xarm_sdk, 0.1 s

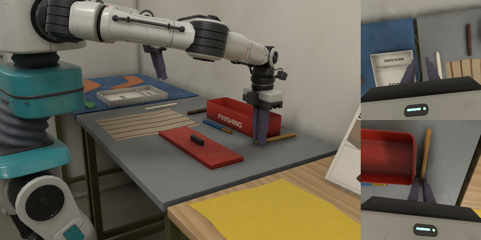R 551 -395 12, 0 0 -100, -23 -97 0, 13. L 638 223 119, 24 -3 -97, -13 -99 0, 32. Base. Camera -275 -1025 408, 60 74 -31, 77 -63 -1
right.set_servo_cartesian([551.1, -394.9, 12.0, 179.8, -0.1, -13.3])
right.set_gripper_position(85)
left.set_servo_cartesian([638.1, 223.2, 119.5, 180.0, -14.1, -7.7])
left.set_gripper_position(212)
base.move(0.0, 0.0, 0.0)

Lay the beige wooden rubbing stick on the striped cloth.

right.set_servo_cartesian([550.5, -393.7, 0.2, 179.3, 0.0, -13.2])
right.set_gripper_position(0)
left.set_servo_cartesian([639.6, 222.6, 118.7, 180.0, -14.0, -7.7])
base.move(0.2, 0.0, 0.0)
